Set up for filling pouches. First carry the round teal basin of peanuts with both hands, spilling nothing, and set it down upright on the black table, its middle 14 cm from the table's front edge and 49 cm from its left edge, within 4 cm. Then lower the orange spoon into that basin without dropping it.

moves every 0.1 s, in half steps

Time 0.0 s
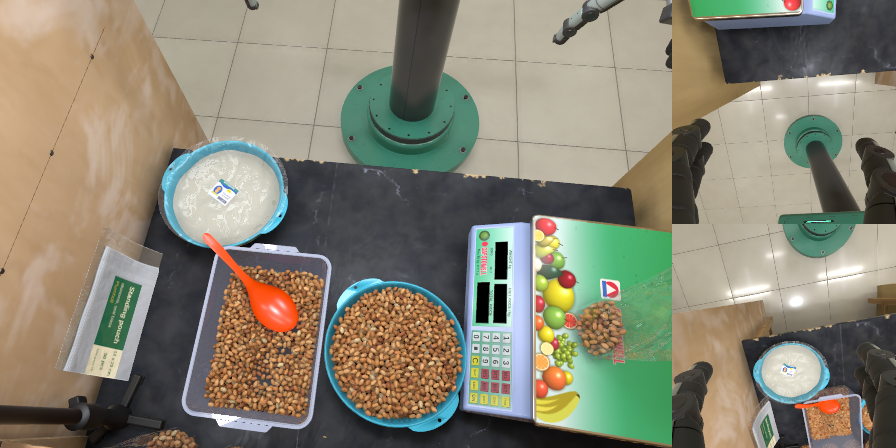C566 R449614395500600500597500474126t500425646i512574647m488574647e473529452 L594623371500600500403500526126t500575645i512426647m488426647e602531430

Lt500499500i500501500m500501500
R506502492500506500500t500506500i500494500m500494500 L493500496500498500500t500494500i500506500m500506500
R515508478498518500500t500512500i500489500m500489500 L482502488498496500500t500488500i500512500m500512500
R526516456498536499500t500511500i500489500m500489500 L467504476498492499500t500488500i500512500m500512500
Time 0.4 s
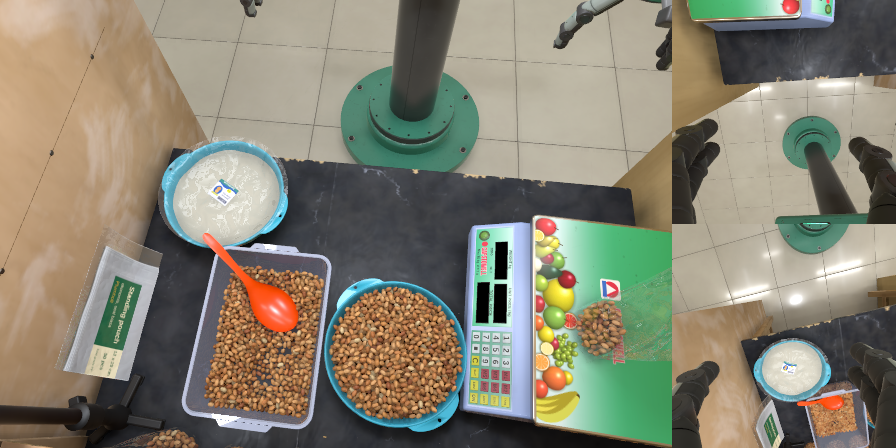C566 R452615392500600499594500466114t500434646i512565647m488565647e474529450 L592623369500600500403500524114t500566646i512435647m488435647e601532429

R537522437496556499500t500509499i500490499m500490499 L452506465496488499500t500490500i500511500m500511500
R547528420496574499500t500507500i500489500m500489500 L439510456494482500500t500493500i500511500m500511500
R552530412493588498500t500506500i500489500m500489500 L433512449492478500500t500495500i500511500m500511500
R551530410491596496500t500506500i500488500m500488500 L428514446492476502500t500495500i500511500m500511500
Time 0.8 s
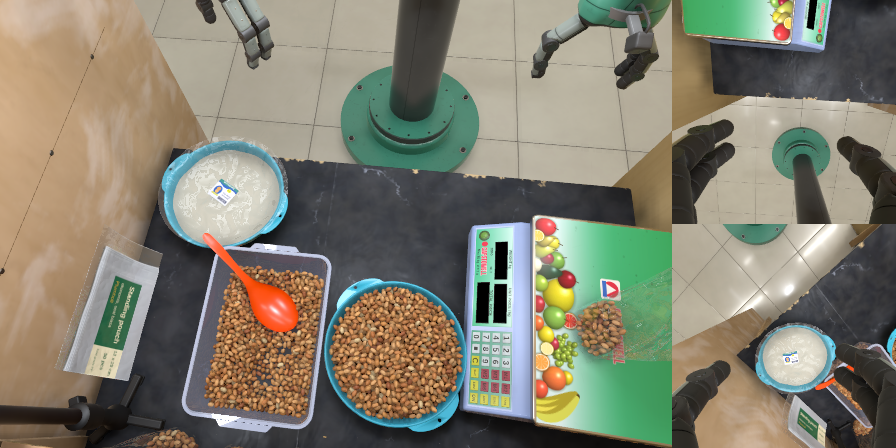C566 R461620375500600496563497422093t500443646i512552647m488552647e480535438 L579625360501600496401502510092t500557646i512448647m488448647e591535423

R550530415490600494500t500506500i500489500m500489500 L428516446490474502500t500494500i500511500m500511500
R549530419490602494500t500507500i500489500m500489500 L430520446490472502500t500493500i500511500m500511500
R546524420490602492500t500508500i500488500m500488500 L432524443488470503500t500492500i500512500m500512500
R546524422489602490500t500509500i500488500m500488500 L436528442488468503500t500491500i500512500m500512500
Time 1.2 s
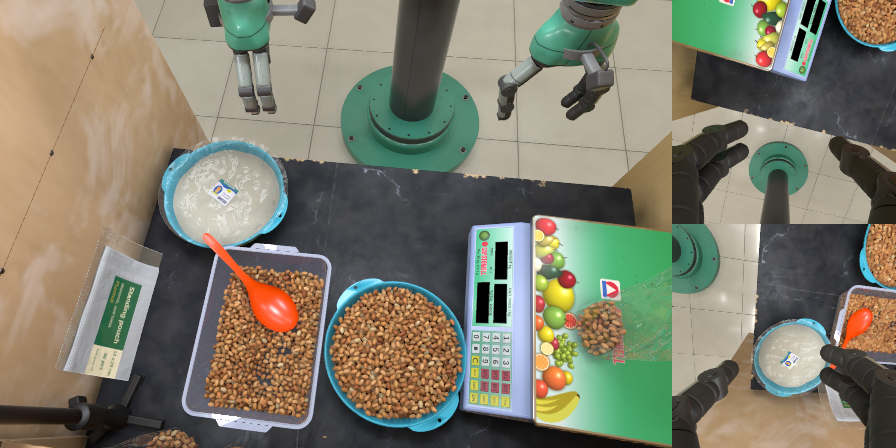C566 R470625361499600492504492400074t500450646i512541647m488541647e485543426 L567629349501600490400501493073t500550646i512460647m488460647e581542415

R543528425491602488500t500509500i500488500m500488500 L437532442488468503500t500491500i500512500m500512500
R543528427491602488500t500509500i500495500m500495500 L441538441489468505500t500491500i500505500m500505500
R539532428491600488500t500509500i500495500m500495500 L444540442487468505500t500491500i500506500m500506500
R540538430490600486500t500511500i500496500m500496500 L450546443487468505500t500489500
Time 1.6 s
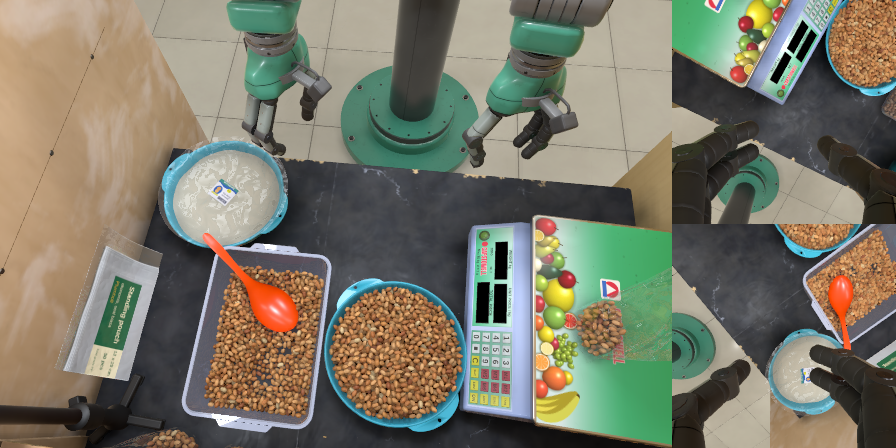C566 R480633344499599487430490429051t500462646i512530647m488530647e488552416 L553637336502598482406496467050t500538646i512470647m488470647e572552407

R540538430490600486500t500501500i500498500m500498500 L452548440487468505500t500499499i500502499m500502499
R539544434490600484500t500509498i500491498m500491498 L455552439487468507500t500491498i500509498m500509498
R541548434489600482500t500503500i500499500m500499500 L460558440489470507500t500496500i500501500m500501500
R541552434489602480500t500505500 L462558442487470507500t500495500
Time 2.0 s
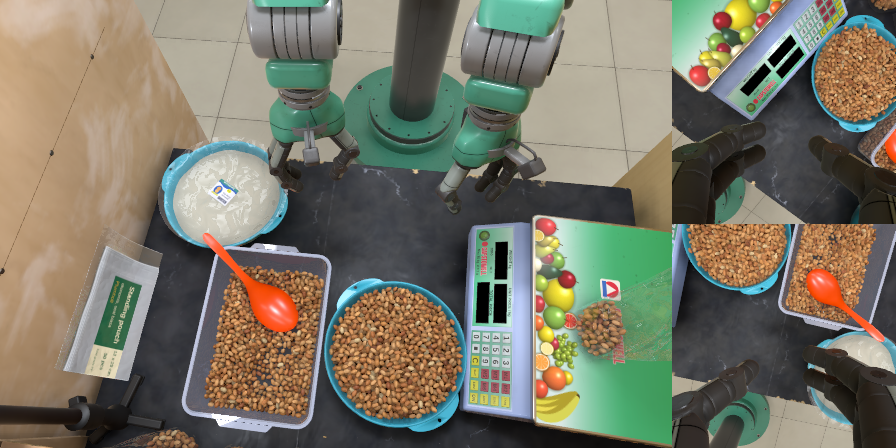C566 R489642330499598481400498493039t500469645i512525646m488525646e492562407 L543648323503597476415490448038t500531645i512475646m488475646e565565398

R539560434491600480500t500505500i500498500m500498500 L467564443487472507500t500497500i500500501m500500501
R537566435491600480500t500502500i500501500m500501500 L473564443487474507500t500498500i500498500m500498500
R537574435490598478500t500501500 L477568442489474507500
R535578437490592478500 L482572445491476506500
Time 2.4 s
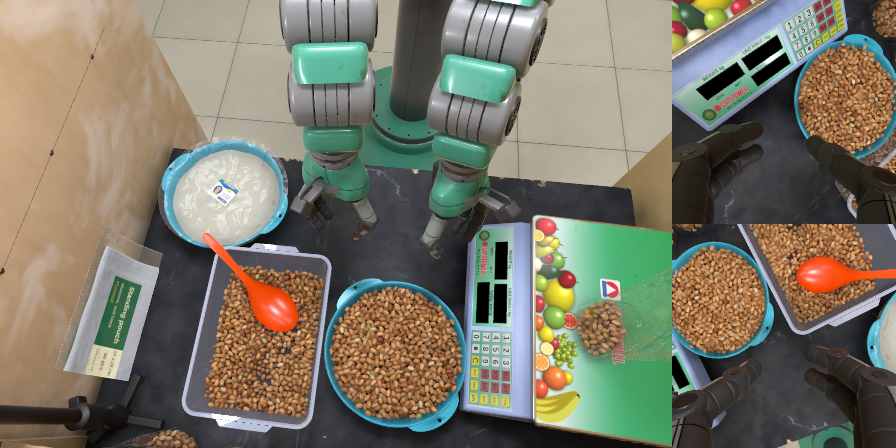C566 R497656316499597476420514559038t500472645i512526646m488526646e496576396 L537662311504595470427482434038t500528645i512473647m488473647e561580390

R533588444491586480500 L482572445491480506500
R529588451492568484500i500501500m500501500 L487568450493484506500
R524586457493546487500 L490564455495490503500
R518570466496526493500 L495548464
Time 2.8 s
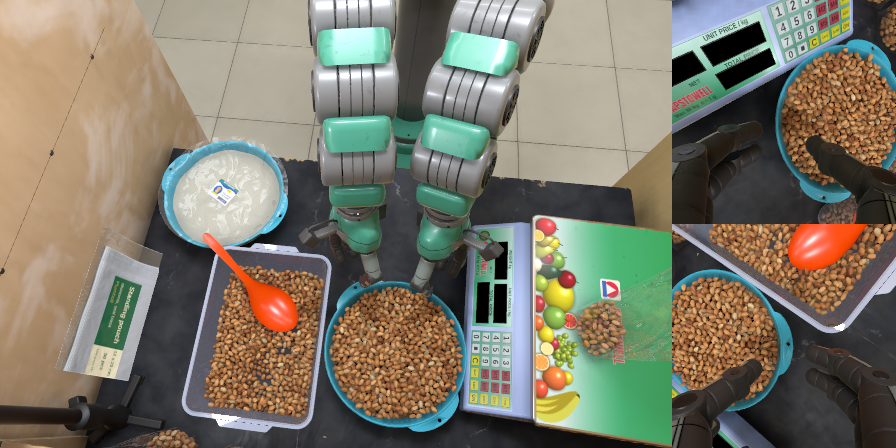C566 R503674306499596473454524585039t500472645i512527647m488527647e500593388 L534675302504594467435477428039t500528645i512473646m488473646e559597382

R511552479 L495536474
R503530489 L497518486
R500508494
L500500498
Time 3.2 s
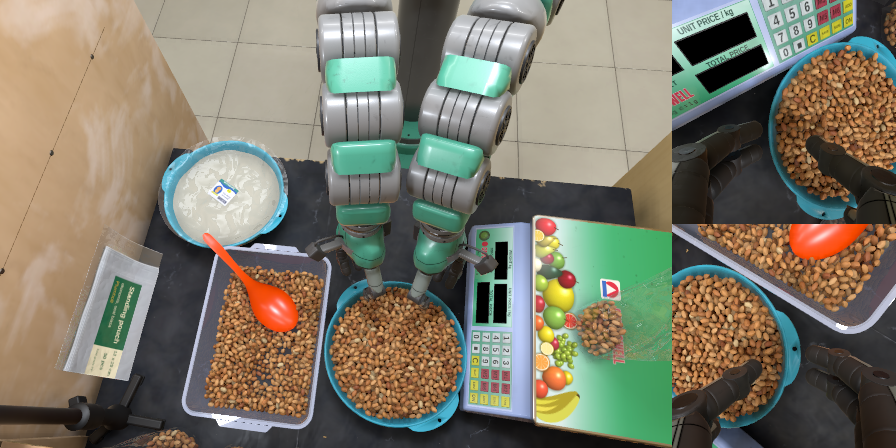C566 R504679304499596473456524587039t500472645i512527647m488527647e502600385 L533679299504594466434477428039t500528645i512473646m488473646e558605379

hold
hold
R500510500 L501510498
R501526498 L503526495
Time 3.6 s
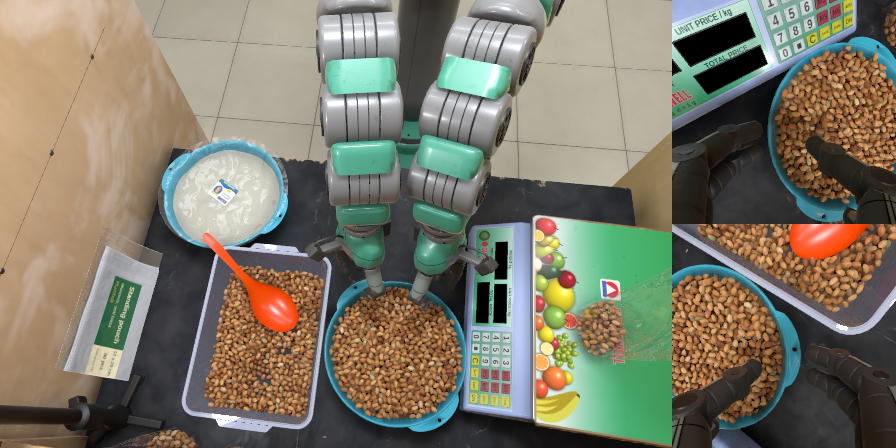C566 R504680304499596473456524586039t500472645i512527647m488527647e502601385 L534680299504594466434477428039t500528645i512473646m488473646e558605379

R503540495 L505540495
R503546495500498500500 L505546495
R503544497 L505542497
R502534500 L504532499
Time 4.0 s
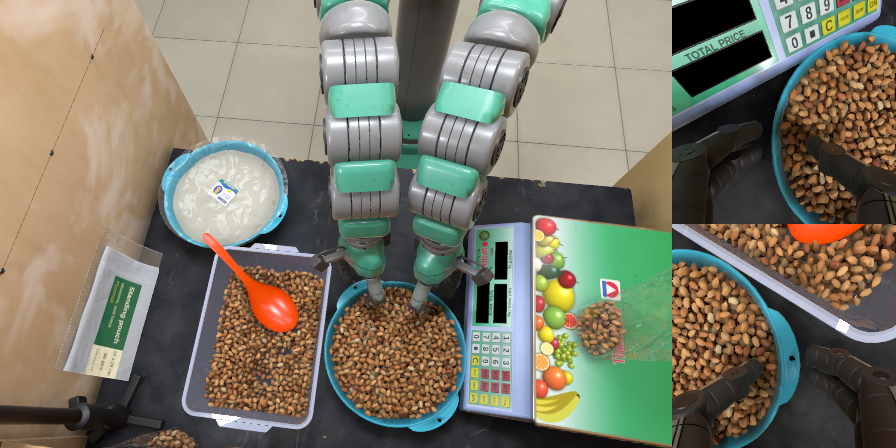C566 R504689303499596473455524586039t500472645i512527647m488527647e502607384 L534689298504594466434477428039t500528645i512473646m488473646e558611377

R500524500e494516500 L502526500
R500522500 L500524500
R500518500 L500520500
hold
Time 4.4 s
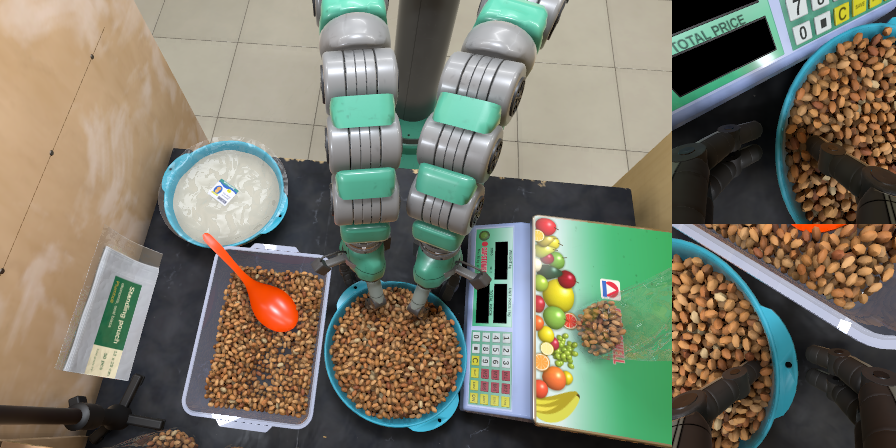C566 R504693303499596473455524586039t500472645i512527647m488527647e501610383 L535693298504594466435477428039t500528645i512473646m488473646e558613377

hold
R500500500t500503500i500497500m500497500 L500500502t500497500i500503500m500503500
Rt500505500i500495500m500495500 Lt500495500i500505500m500505500
Rt500505500
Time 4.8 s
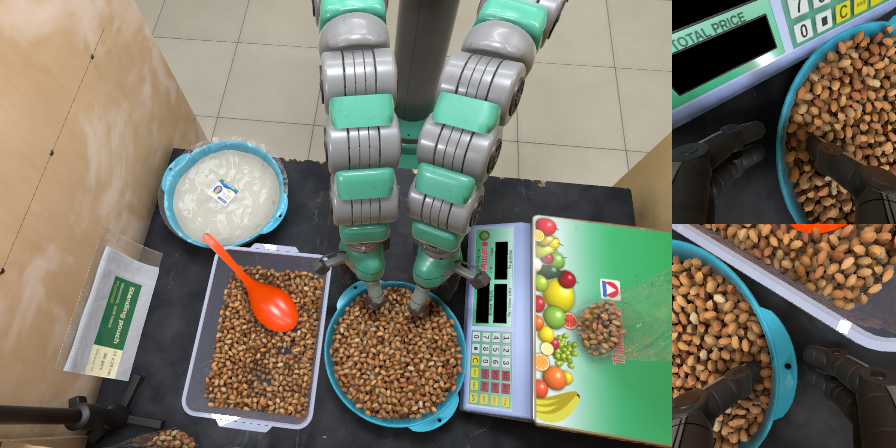C566 R504693303499596473455524586033t500474645i512524647m488524647e501610384 L534693298504594466434477428032t500525645i512476646m488476646e558613377

Rt500505500i500495500m500495500 Lt500495500i500505500m500505500
Rt500505500i500495500m500495500 Lt500495500i500505500m500505500
Rt500505500i500495500m500495500 Lt500495500i500505500m500505500
Rt500505500i500495500m500495500 Lt500495500i500505500m500505500
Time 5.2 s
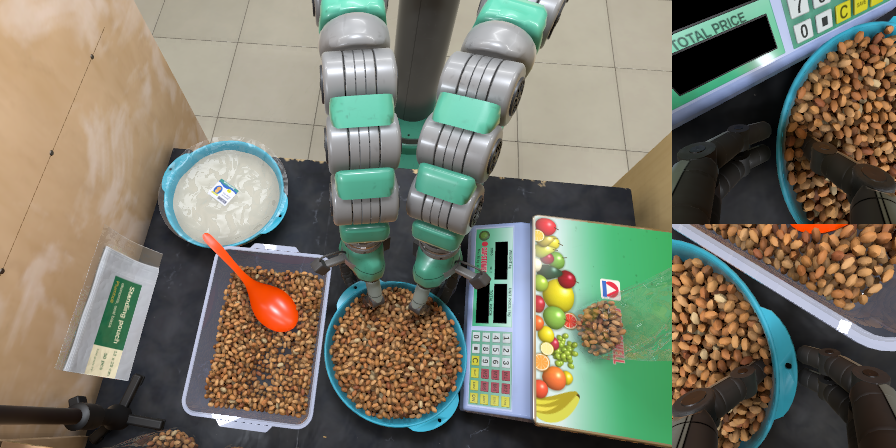C566 R504693303499596473455524586023t500478646i512519647m488519647e501610384 L535693298504594466434477428022t500520645i512481646m488481646e558613377

Rt500506500i500495500m500495500 Lt500495500i500505500m500505500
Rt500506499i500495500m500495500 Lt500495500i500505500m500505500
Rt500507499i500495500m500495500 Lt500495500i500505500m500505500
Rt500507499i500495500m500495500 Lt500495500i500505500m500505500
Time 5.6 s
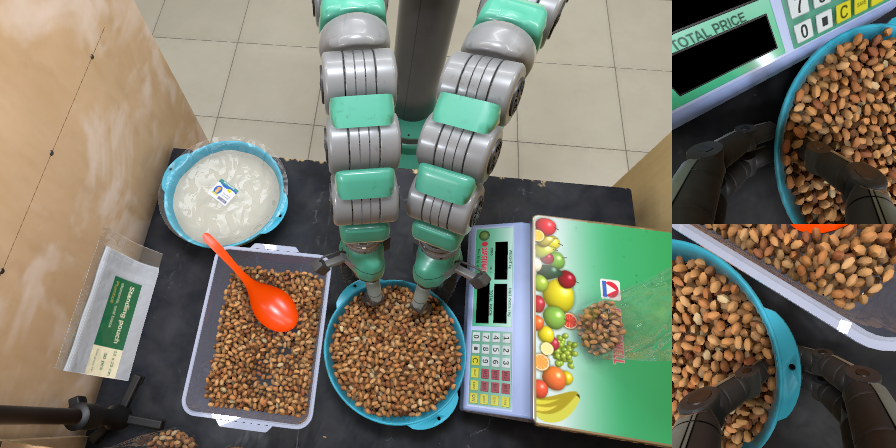C566 R504693303499596472455524586014t500483646i512513647m488513647e501610383 L535693298504594466434477428011t500515646i512487647m488487647e558613377

Ri500495500m500495500 Lt500495500i500505500m500505500
Rt500501499i500495500m500495500 Lt500494500i500505500m500505500
Ri500495500m500495500 Lt500494500i500505500m500505500
Ri500495500m500495500 Lt500494500i500501500m500505500
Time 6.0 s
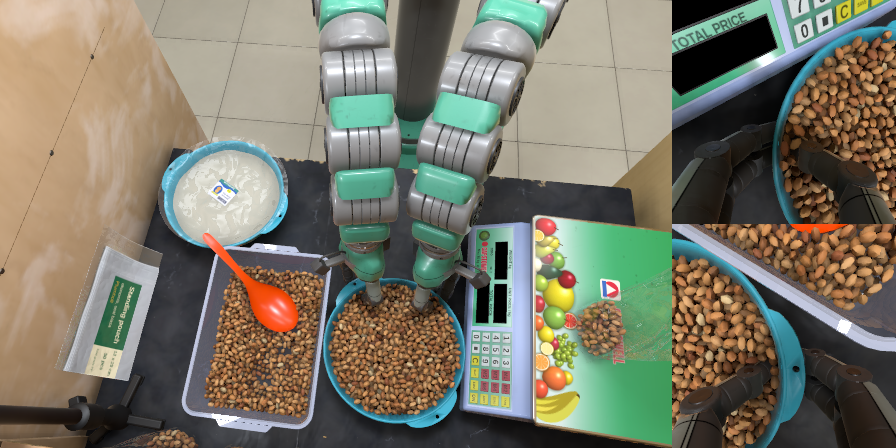C566 R504693303499596473455524586007t500484645i512508647m488508647e501610384 L535693298504594466434477428001t500510646i512491647m488492647e558613377

Ri500495500m500495500 Lt500494500i500500499m500505500
Ri500499500m500495500 Lt500497499i500503499m500502499
Rt500500501m500495500 Lt500489494i500510496m500509496
Rt500504499i500495498m500497499 Lt500481490i500517494m500515493
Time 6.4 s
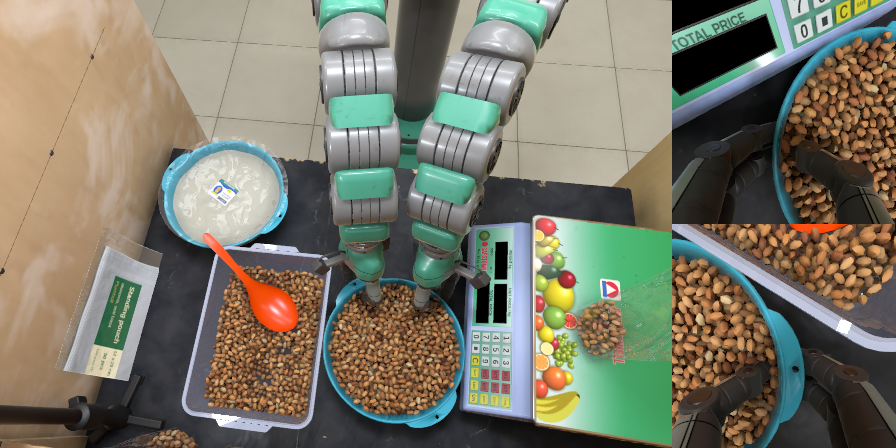C566 R504693303499596473455524586005t500483646i512507647m488504647e501610384 L534693298504594466434477428000t500508646i512491647m488493647e558613377

Rt500511496i500490496m500492496 Lt500477487i500519492m500518491
R500500502t500519492i500484493m500487493 L500500502
R502500514t500521490i500482491m500484491 L502500514
R504500530m500486492 L504500530
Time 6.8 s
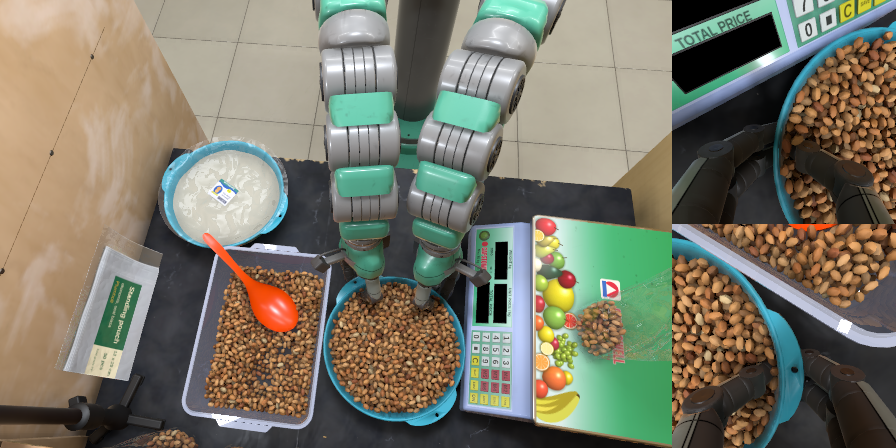C566 R504693305499596472455525586000t500486645i512503645m488500645e501608384 L535693300504594466434477428000t500508646i512493647m488494647e558611378

R506498548 L504500548
R509498558i500485493 L507500558
R506498554 L506500556
R506498548 L506500548e483454529
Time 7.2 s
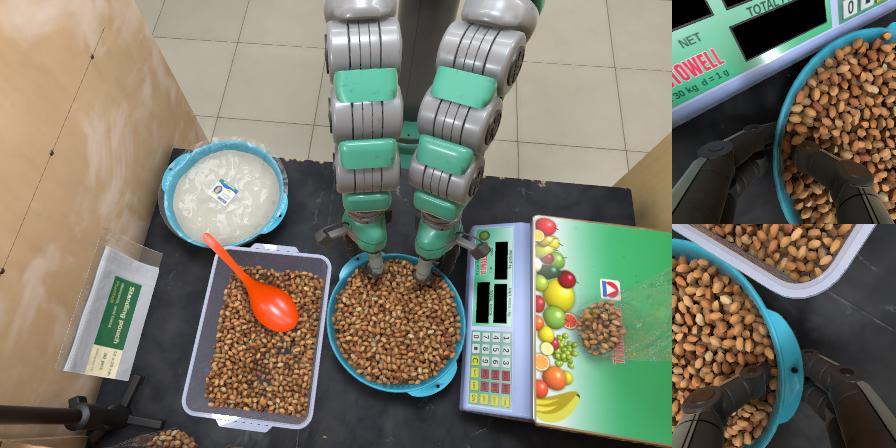C566 R506693316499596471455526586000t500487645i512502645m488500645e504597391 L536693310504594465435476428000t500508646i512493647m488494647e557600385

R505498542 L506498540e482458525
R503498536 L503498536e485468522
R503496528 L504498530e493482520
R503500526 L501498527e495492522
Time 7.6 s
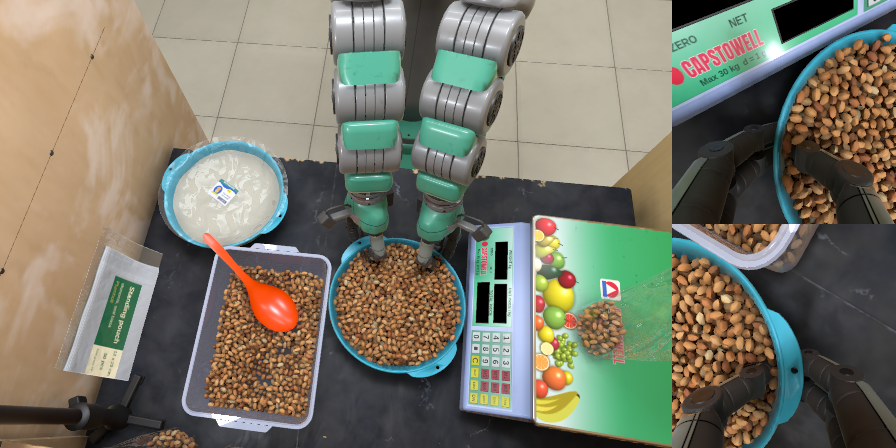C566 R507693323499596471455525586000t500487645i512502645m488500645e506591395 L537693317503594466435476428000t500507646i512493647m488494647e555593389

R502500524 L501500527e498498523
R504500524 L502500524e498502525
R505500526 L500498525e499504529
R505498528 L503500528e500508533
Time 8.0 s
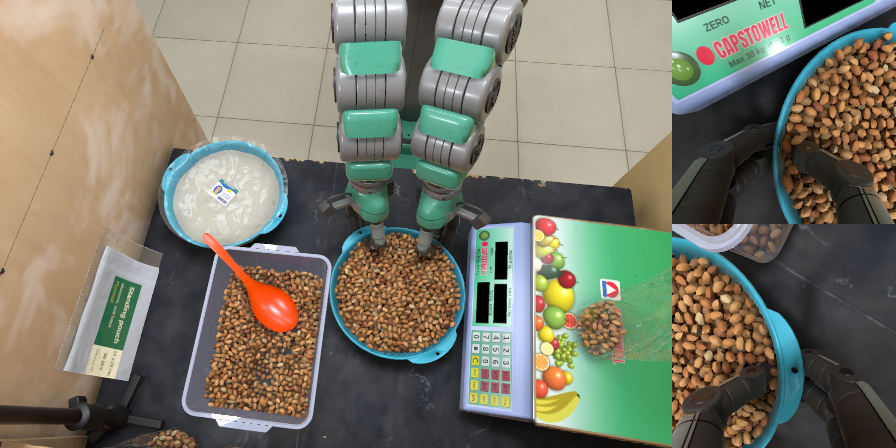C566 R507693327499596471455525586000t500487645i512502645m488500645e507588398 L537693322504594466435477428000t500507646i512492647m488494647e555593394

R503496520 L504500522e500506525
hold
L500500500
hold
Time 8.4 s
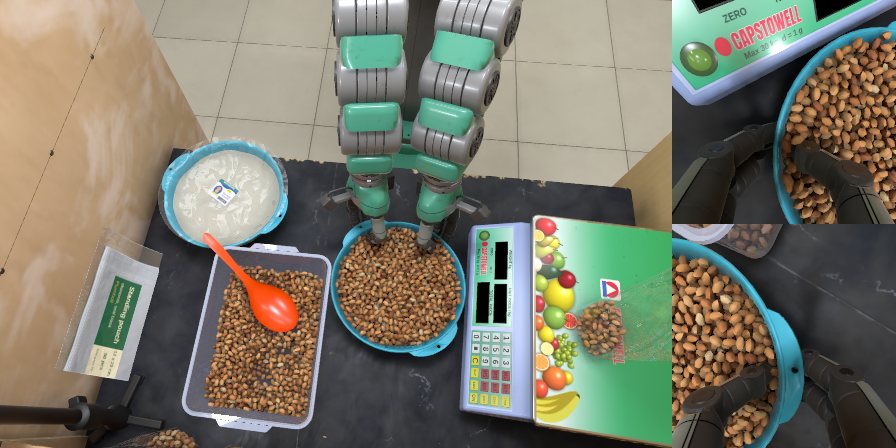C566 R507693330499596472455525586000t500487644i512503645m488500645e507587399 L538693324504594466434477428000t500507646i512493647m488494647e556594398

hold
hold
Li500518491
Lt500483490i500513493m500512493
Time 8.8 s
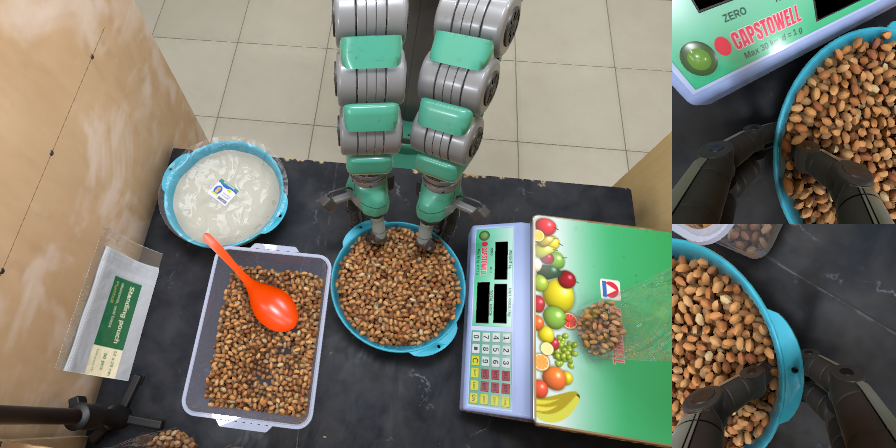C566 R507693330499596472455525586000t500487644i512503645m488500645e507587399 L538693324504594466434477428000t500507646i512493647m488494647e555594398

Lt500498496i500501497m500499497
Lt500511500i500489500m500488500
Lt500515500i500486500m500485501
Lt500515501i500486501m500486502
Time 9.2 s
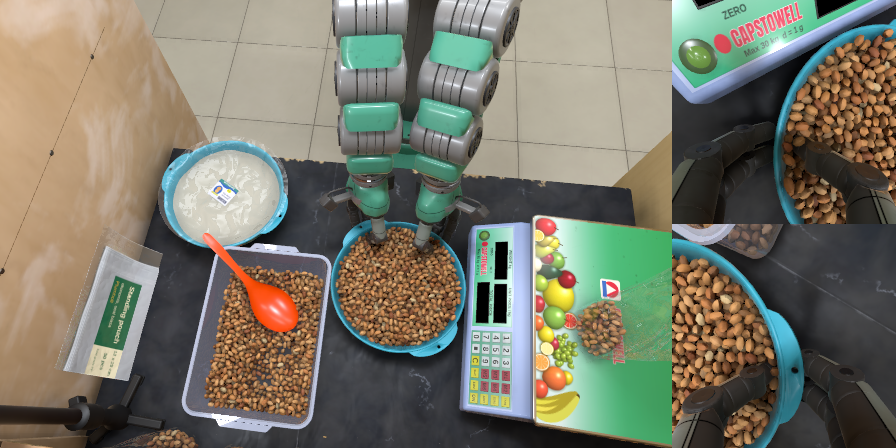C566 R507693330499596472455525586000t500487644i512502645m488500645e507587399 L538693325504594466434477428018t500518645i512483646m488483646e555594398

Lt500512500i500493500
Lt500508500i500498500m500497500
Lt500506500i500499500m500498500
L500488498t500509500i500494500m500494500
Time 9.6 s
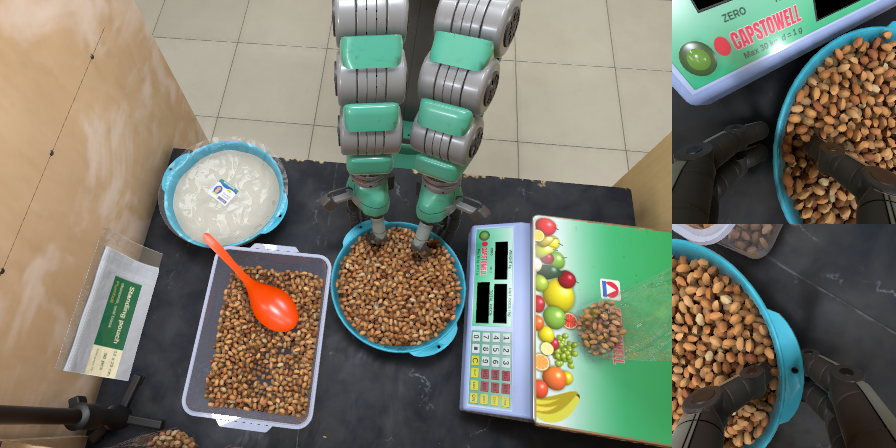C566 R507693330499596472455525586000t500487644i512502645m488500645e507587399 L538693324504594466434477428033t500528645i512478646m488478647e555594398

L500474498e497494513
L501460498500502500500e497492519
L500452498500506498500t500498500e499486521
R500500500 L499444488499530494500t500495500e505480513
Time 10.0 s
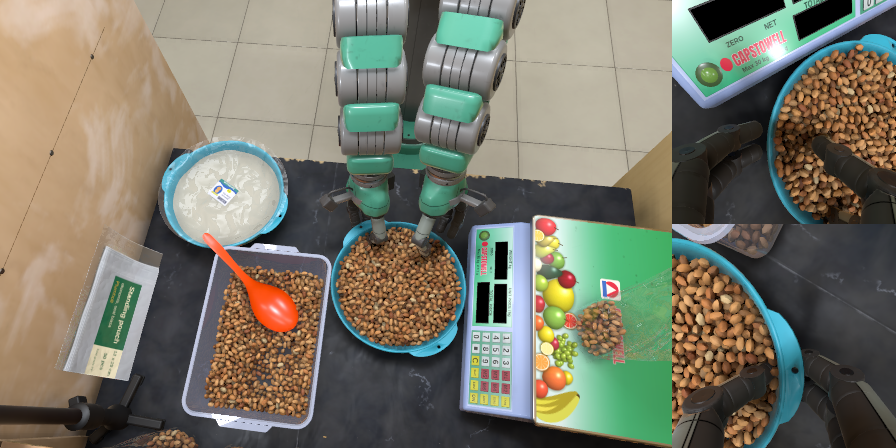C566 R507693330499596472455525586000t500487644i512503645m488500645e507587399 L538684324503594466431477431043t500533645i512472647m488472647e556592401

L500438469495558489500e522468496
L498448451492578486500e531470476
L498468443490584484500
L499488438488584485500
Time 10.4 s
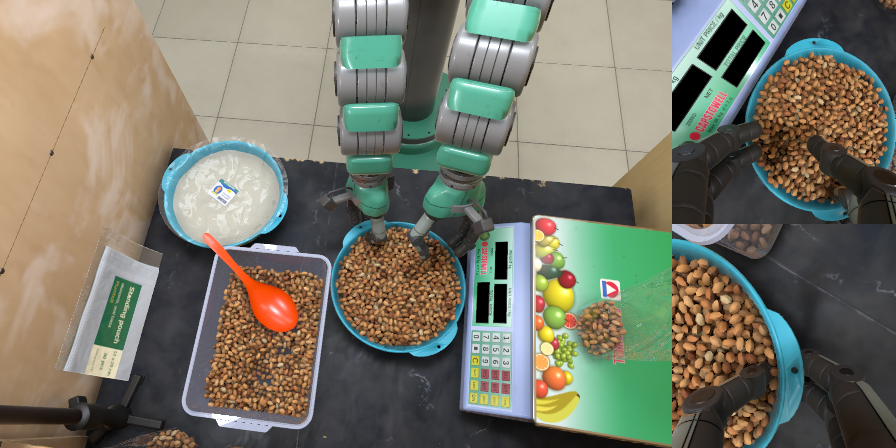C566 R507693330499596472455525586000t500487644i512502645m488500645e507587399 L537675314493592462404483478040t500529645i512472647m488472647e560586397

L501498438483584484500
L498500436481584482500
L498500436477584483500
L498504436475582482500
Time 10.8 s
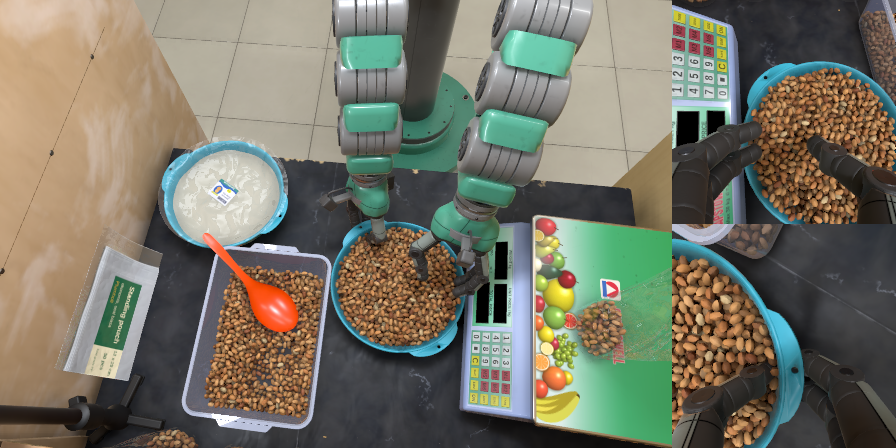C566 R507693330499596472455525586000t500487644i512502645m488500645e507587399 L536675301480588458407497537040t500529645i512472647m488472647e565590389

L500508434473580482500
L497510431470580481500
L499514426470576481500
L495516433473558484500
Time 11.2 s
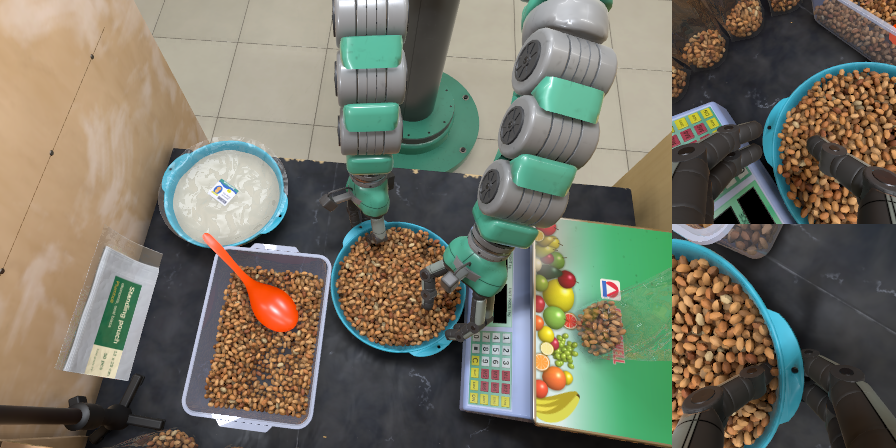C566 R507693330499596472455525586000t500487644i512502645m488500645e507587399 L535677286469584455441520578040t500529645i512472647m488472647e569601379

L497516449483534492500
L496508470491516496500e509536479
L503506487496506499500
L500500498
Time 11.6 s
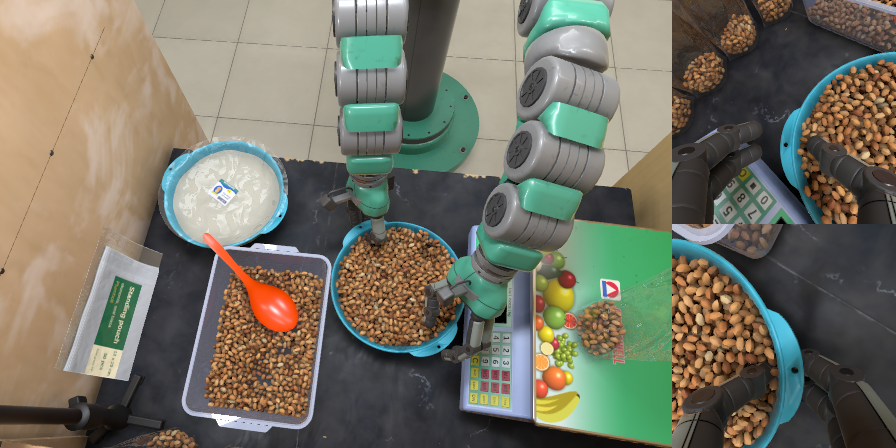C566 R507693330499596472455525586000t500487644i512502645m488500645e507587399 L535679281466582454451526583040t500529645i512472647m488472647e571610374

hold
hold
hold
hold
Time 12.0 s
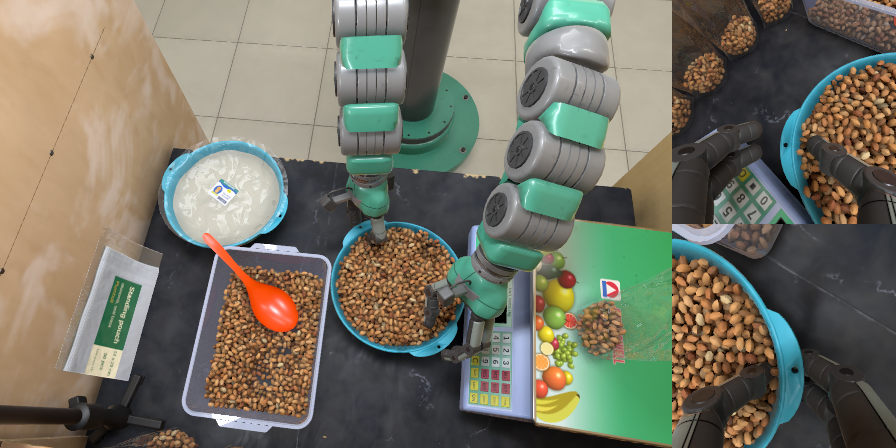C566 R507693330499596472455525586000t500487644i512502645m488500645e507587399 L535679281466582454451526583040t500529645i512472647m488472647e571610374

hold
hold
hold
hold
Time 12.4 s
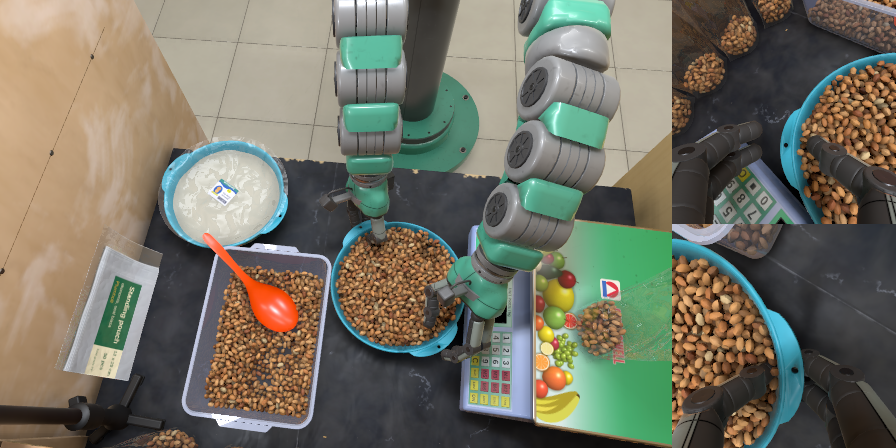C566 R507693330499596472455525586000t500487644i512502645m488500645e507587399 L535679281466582454451526583040t500529645i512472647m488472647e571610374

hold
hold
hold
hold
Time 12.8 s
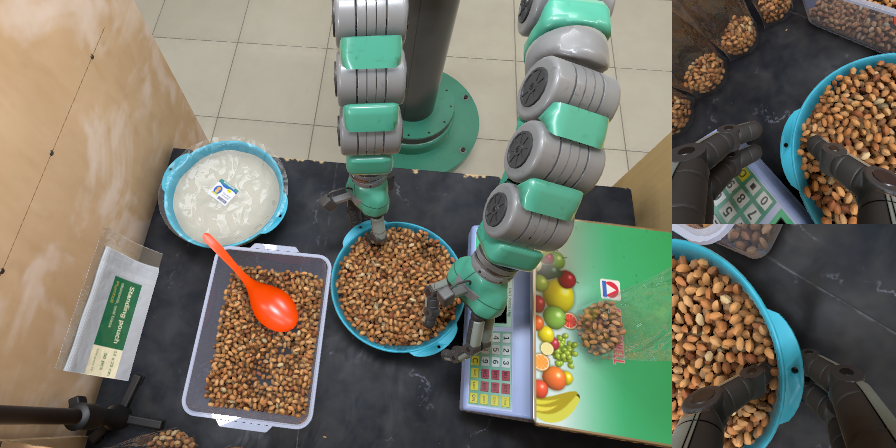C566 R507693330499596472455525586000t500487644i512502645m488500645e507587399 L535679281466582454451526583040t500529645i512472647m488472647e571610374

hold
hold
hold
hold
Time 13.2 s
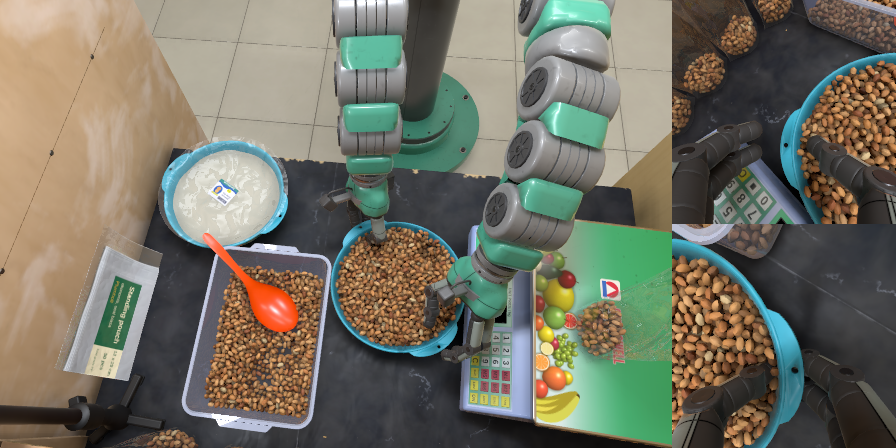C566 R507693330499596472455525586000t500487644i512502645m488500645e507587399 L535679281466582454451526583040t500529645i512472647m488472647e571610374

hold
L493516498
L486532493500502500500
L482546492
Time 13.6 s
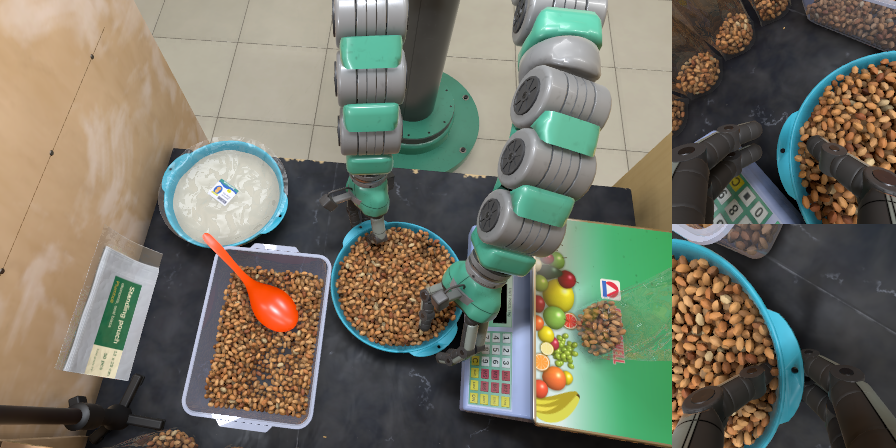C566 R507693330499596472455525586000t500487644i512502645m488500645e507587399 L533682280466582454451526583040t500529645i512472647m488472647e570613373

L483548492500502500500
L488542495
L495532497
L498530500t500499500
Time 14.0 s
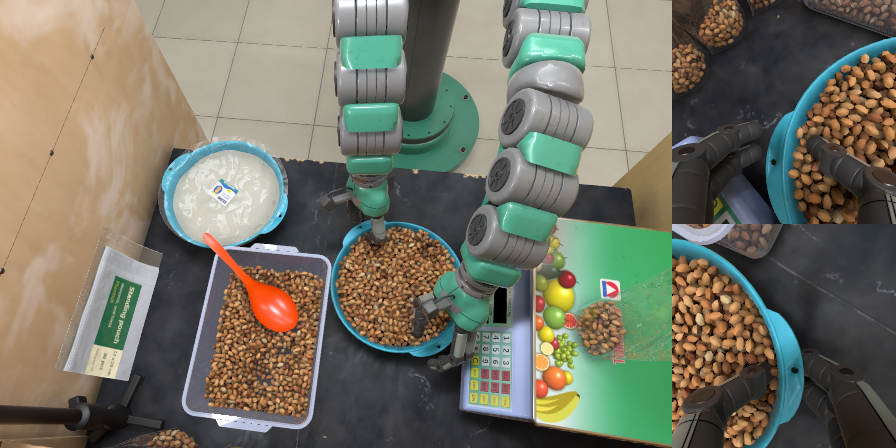C566 R507693330499596472455525586000t500487644i512502645m488500645e507587399 L531690279465582454452526584039t500529645i512472647m488472647e569622372

L499526502t500499501
L499518502
L500508500
hold
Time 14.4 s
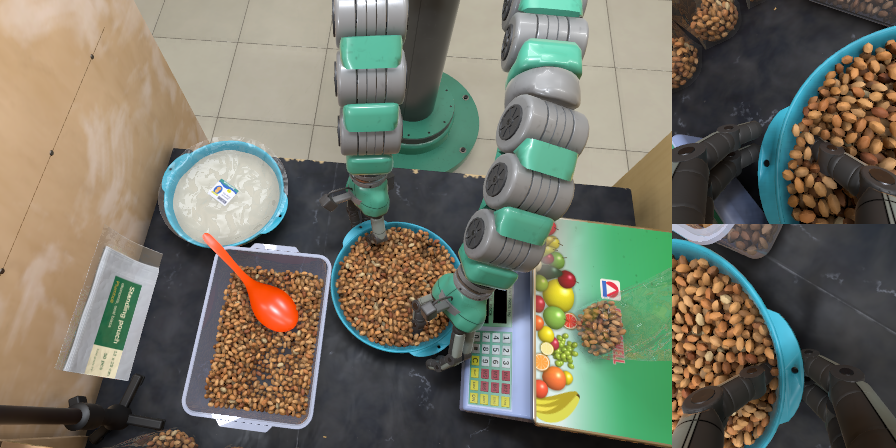C566 R507693330499596472455525586000t500487644i512502645m488500645e507587399 L531693279465582455452526584038t500528646i512472647m488472647e569624372

Lt500495500i500505500m500506500
Lt500494500
Lt500494500i500505500m500506500
Lt500494500i500505500m500506500
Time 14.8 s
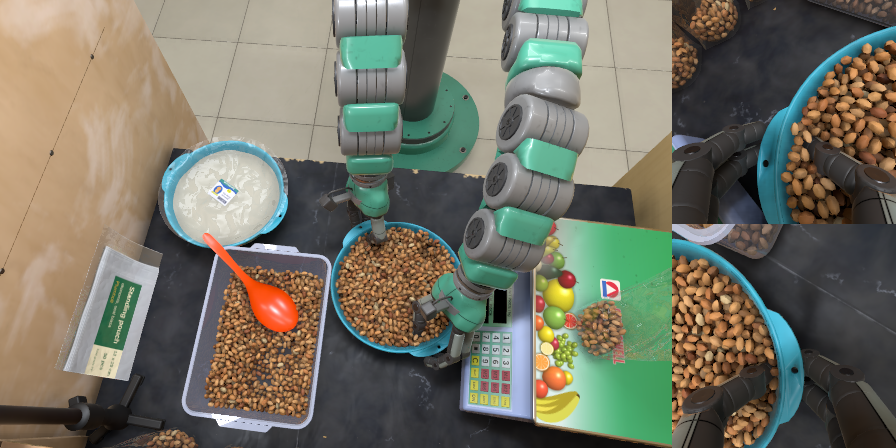C566 R507693330499596472455525586000t500487644i512502645m488500645e507587399 L531693279465582455452526584029t500524646i512477647m488478647e569624372

Lt500494499i500505500m500506499
Lt500499499i500500499m500506500
L501502498i500499500m500506500
Lm500505500
